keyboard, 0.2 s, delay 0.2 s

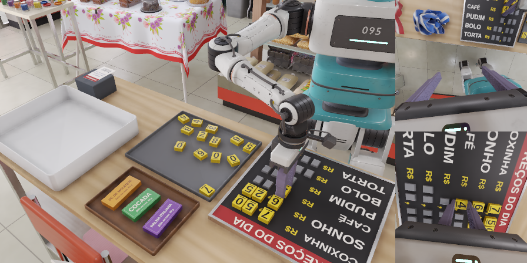R 205 693 627, 0 100 0, -60 0 -80, 35. L 577 414 750, 0 100 0, -93 0 36, 128. Base. Camera 1573, -3 61 79, 100 5 0

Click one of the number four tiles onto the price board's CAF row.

R> r6 x10
